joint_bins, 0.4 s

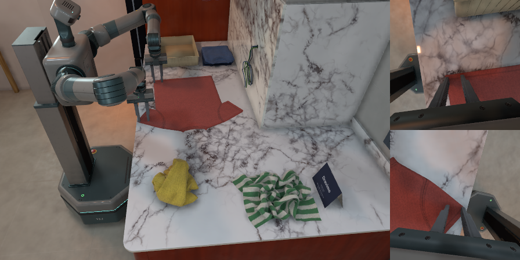R joints 126 47 -125 142 -81 67 -8, 392 -225 15, 0 0 -100, -100 -7 0, 36. L joints 101 38 -96 128 97 -85 3, 462 140 15, 0 0 -100, 100 7 0, 36. Torso joints 598. Base. Camera 563 -1402 959, 6 75 -66, 100 -8 -1

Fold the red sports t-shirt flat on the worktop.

127 128 128 128 127 128 129 65 128 128 128 128 127 128 128 65 128 128 128 128
